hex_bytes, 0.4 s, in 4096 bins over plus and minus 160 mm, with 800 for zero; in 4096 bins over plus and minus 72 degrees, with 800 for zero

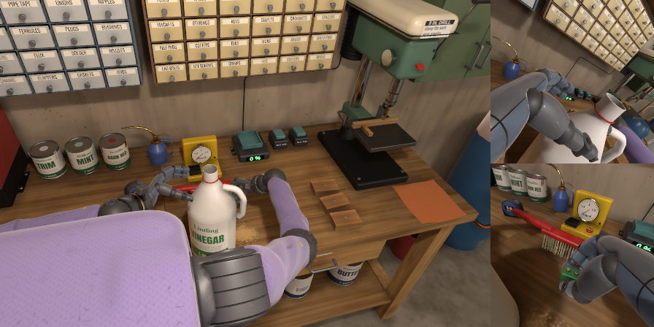R -13 838 797, -45 87 -19, -38 1 93, 12, tips 17 25 105, 26 52 107, 7 52 107. L -136 617 637, 93 27 25, 27 0 -96, 83, tips 17 11 104, 26 -92 107, 7 -92 107. Camera 918, 2 64 76, 100 -4 0

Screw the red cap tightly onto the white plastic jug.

91E7702E783F80279EFFF8008008008008008008008008007F28079B8800800800000800800800800800800800800800
